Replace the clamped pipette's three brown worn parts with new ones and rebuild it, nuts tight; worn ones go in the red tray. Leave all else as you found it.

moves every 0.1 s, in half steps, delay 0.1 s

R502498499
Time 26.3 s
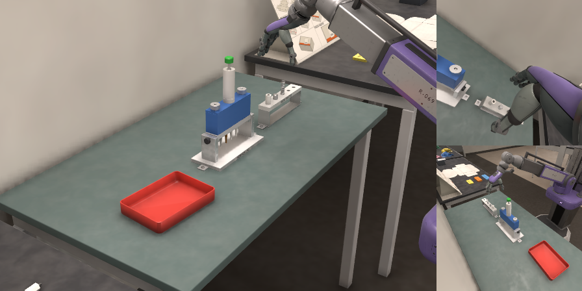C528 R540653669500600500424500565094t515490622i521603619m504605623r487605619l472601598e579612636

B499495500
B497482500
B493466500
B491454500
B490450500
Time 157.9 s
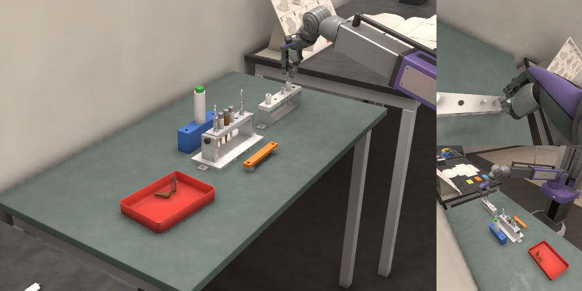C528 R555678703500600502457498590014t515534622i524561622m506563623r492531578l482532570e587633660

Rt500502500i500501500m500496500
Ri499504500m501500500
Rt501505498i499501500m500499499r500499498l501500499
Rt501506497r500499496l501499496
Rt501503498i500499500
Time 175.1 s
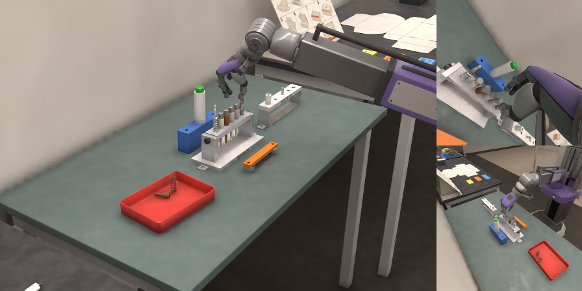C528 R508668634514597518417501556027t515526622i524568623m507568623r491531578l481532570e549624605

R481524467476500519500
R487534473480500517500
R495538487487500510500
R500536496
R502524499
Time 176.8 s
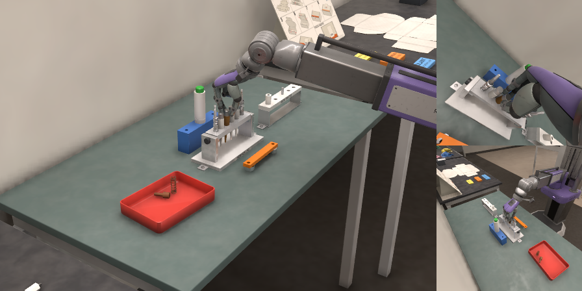C528 R504677628503600504418500557011t515533622i524559622m507559624r491531578l481532570e551632605

Rt500507497i499498499m499495497r500499497l501500497
Rr500499496l502499496
Rt500508497i499496499m500494498r500499496
Rm500495499r500499496l502500496
Rt500507498r500499496l502500496
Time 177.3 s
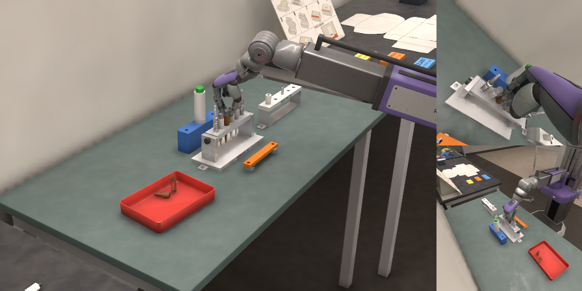C528 R504677628503600504418500557009t515535621i523558622m506558623r491530574l483531566e551632605

Rr500499496
Rt500506498m500496498r500499496l501499496
Ri500497499r500499496l500500497
Rt500510497i499495499m500494497l500500499
Rt501516494i499492498m499491496r500500497
Rt502519493i498491498m499490496r500500497l500500499
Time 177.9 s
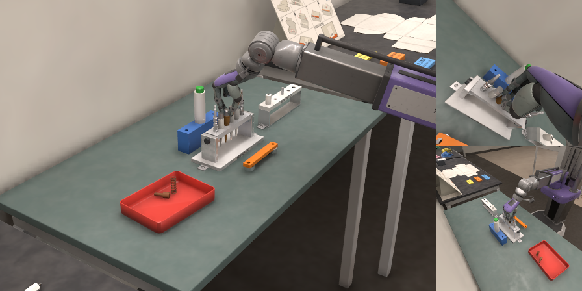C528 R504677628503600504418500557009t515534622i524558622m506558623r492528569l483531560e551632605

Ri498491497m499489495r500500496l501500498
hold
Rm500490496r500500497l501500498
R501498502497500499500r500500497
R496498505494500494500
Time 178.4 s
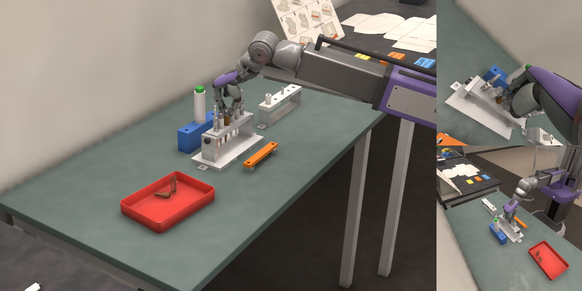C528 R504677628503600504418500557007t515535622i523557622m506557623r492528566l483531557e551632605

R493498509491500489500
R491496508491500484500
R491496508489500485500
R492496507490500487500
R495492507492500491500
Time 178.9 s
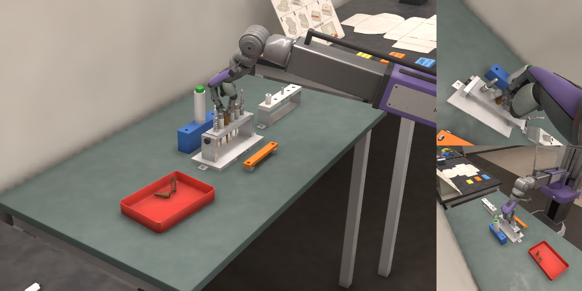C528 R502677630514599496418513556007t515535622i523557622m506557623r492528565l483531556e543629611

R496486505497500495500t502522490i498490497m499488494r500501498
R496480505t502525489i498489497
R498478504t503528487i498489496m499487493
R496476505t502523490i498491497m500489494
R496478505t501519492i499494498m500491495
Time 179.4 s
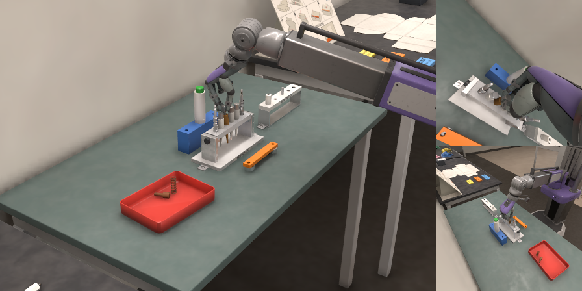C528 R501674630517598494419518556006t515535622i524556621m505556623r492529564l483531556e540625612

R498478504t501515494i499494498m501492496
R498478504t501514495
R499480503
Rt501511496i498495498m499492496
Ri499496499
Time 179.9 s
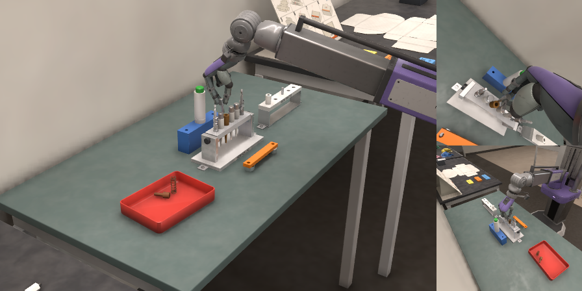C528 R500670631517598494419517556007t514535622i524557622m507558623r492529564l483531556e539622613

Rt501513495i499495499m499491496l500500501
Rt502518493i498492498m499489495
R503496501t502517493
R508482505t502515494i498494498m500490495
R512464512501500502500t502513495i499495498m500491496
